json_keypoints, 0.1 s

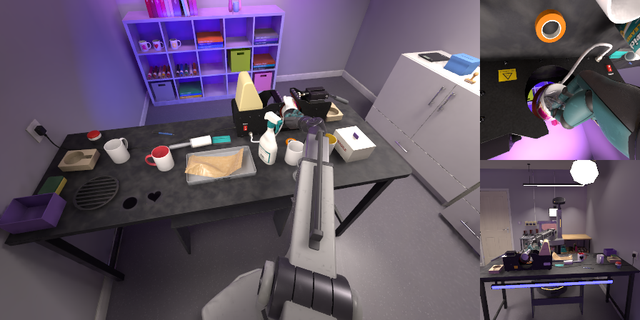R 753 -390 155, 89 -46 6, 36 61 -71, 0, tips 15 33 122, 22 43 117, 5 40 119, -8 28 64, -17 31 56. Base. Camera 27 144 757, 63 -21 -74, -32 -95 0
{"arm": {"points": [646.6, -334.4, 148.1, 749.3, -395.8, 162.2, 756.5, -383.7, 148.1], "thumb": [15.1, 32.6, 122.0], "index": [21.5, 43.0, 116.9], "middle": [5.2, 40.3, 119.5], "ring": [-7.7, 28.4, 64.1], "little": [-17.1, 31.2, 56.4]}, "base": [0.0, 0.0, 0.000]}

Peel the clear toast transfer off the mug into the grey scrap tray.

{"arm": {"points": [645.5, -322.7, 141.1, 748.8, -383.2, 154.1, 755.9, -370.9, 140.0], "thumb": [21.0, 74.0, 98.4], "index": [17.3, 31.1, 109.8], "middle": [2.6, 27.2, 109.7], "ring": [-7.8, 28.4, 62.9], "little": [-16.7, 31.4, 57.0]}, "base": [0.0, -0.1, 0.000]}
